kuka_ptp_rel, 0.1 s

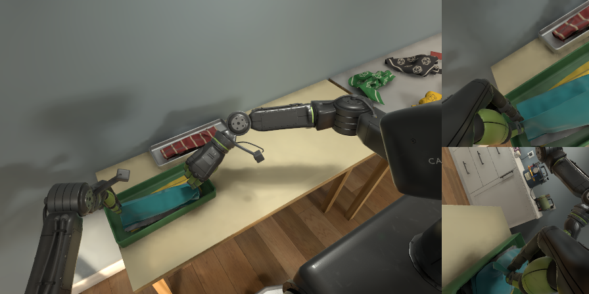R joints 76 16 -89 78 122 -43 -86, 481 119 874, 24 40 -88, -50 83 24, 0, tips 12 39 125, 17 50 125, 7 45 63, -10 43 56, -22 41 51. L joints 44 61 -39 99 66 -70 29, 514 333 879, -12 -17 -98, -99 2 12, 0, tips 13 -43 125, 18 -52 126, 7 -45 63, -10 -43 56, -22 -42 51. Torso joints 378. Base. Camera 53 259 1515, 59 -32 -74, -50 -87 -2

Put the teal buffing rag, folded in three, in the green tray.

R: PTP_REL {A1 -0.31, A2 -0.72, A3 0.77, A4 -2.11, A5 0.85, A6 -1.51, A7 -0.90}
L: PTP_REL {A1 0.97, A2 -1.24, A3 -0.49, A4 -1.40, A5 -0.47, A6 -1.02, A7 -0.28}
